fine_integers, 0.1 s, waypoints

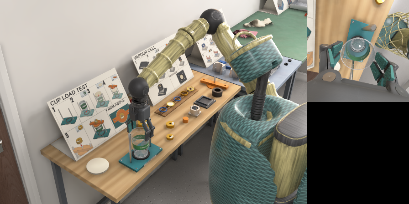R 465 227 140, -1 0 -100, -99 -16 1, 88. Camera -505 1040 1139, 61 -56 -55, -68 -73 -1
46493,22660,14038,23926,-20340,-141,8796

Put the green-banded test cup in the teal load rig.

46497,22658,14216,23908,-20446,-177,8591
